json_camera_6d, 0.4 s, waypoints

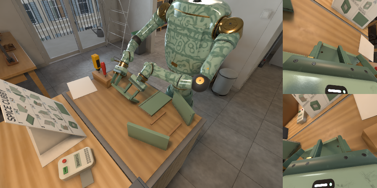R -188 -78 940, -46 89 -3, -58 -27 77, 52. L -81 4 853, -64 74 20, -69 -67 28, 51. Base. Camera 704, -1 -73 -68
{"right": {"position": [-0.188, -0.078, 0.940], "rotation": [-0.672, -0.371, -0.641, -0.581, -0.273, 0.767], "gripper": 0.052}, "left": {"position": [-0.081, 0.004, 0.853], "rotation": [-0.341, -0.035, -0.939, -0.692, -0.667, 0.276], "gripper": 0.051}, "base": [0.000, 0.000, 0.000]}

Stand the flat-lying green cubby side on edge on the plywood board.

{"right": {"position": [-0.166, -0.112, 0.915], "rotation": [-0.679, -0.364, -0.638, -0.599, -0.229, 0.767], "gripper": 0.050}, "left": {"position": [-0.065, -0.038, 0.834], "rotation": [-0.308, -0.042, -0.950, -0.688, -0.681, 0.253], "gripper": 0.050}, "base": [0.000, 0.000, 0.000]}
